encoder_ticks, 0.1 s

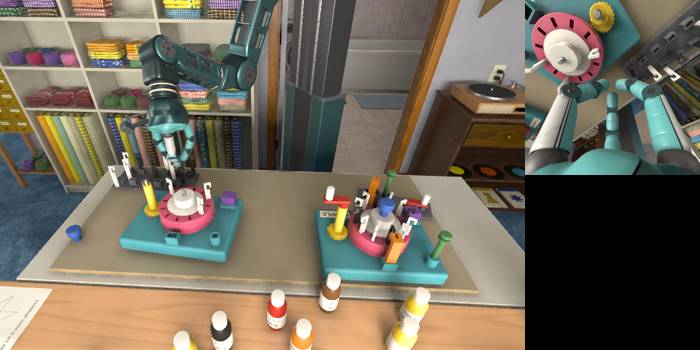R joints -21 20 99 28 -93 139, 464 198 166, -3 -4 -100, -33 -94 5, 13, tips 0 -14 152, 13 7 153, -13 7 153. Torso joints 839. Base. Camera 570 830 559, -39 -70 -59, -87 49 0
1811,2270,3180,2370,990,3624,13,0,-14,152,13,7,153,-13,7,153,839,0,0,2048

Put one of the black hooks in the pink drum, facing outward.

1888,2236,3201,2444,932,3490,12,0,-14,153,13,7,153,-13,8,153,839,0,0,2048
